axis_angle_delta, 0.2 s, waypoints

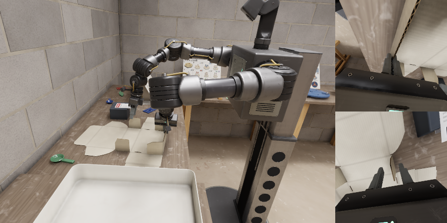R 647 -84 94, 18 -1 -98, -3 -100 0, 42. L 443 14 61, -1 -41 -91, 100 -3 0, 3. Base. Camera 398 924 581, 4 -91 -41, -100 -7 5

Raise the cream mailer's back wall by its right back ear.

right position: 0.9 -0.7 -2.9; rotation: -0.03 -1.00 0.04 1.2
left position: 0.1 0.2 -0.8; rotation: 0.78 0.55 0.31 0.5; gripper: 0.0
base: 0.0 0.0 0.0
